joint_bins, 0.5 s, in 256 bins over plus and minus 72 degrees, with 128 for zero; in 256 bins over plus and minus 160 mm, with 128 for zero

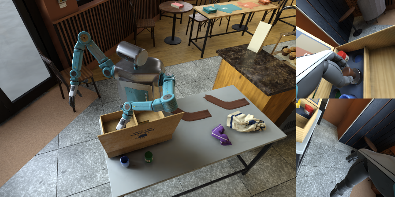R joints 27 147 -53 138 15 3 105, 348 -447 144, 0 0 -100, 100 0 0, 96, tips 15 -12 123, 21 106 124, 4 106 125. L joints 118 18 -112 115 56 -66 94, 500 4 84, 0 0 -100, -97 26 0, 25, tips 15 -27 124, 21 -68 125, 4 -66 124. Torso joints 196. Base. Camera 1146 409 1162, -68 -21 -70, -28 96 -2

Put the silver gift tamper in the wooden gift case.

128 128 128 128 128 128 128 255 128 128 128 128 128 128 128 128 128 126 128 127 127 125 128 129 28 128 128 129 128 128 128 128 129 127 128 128 128 128
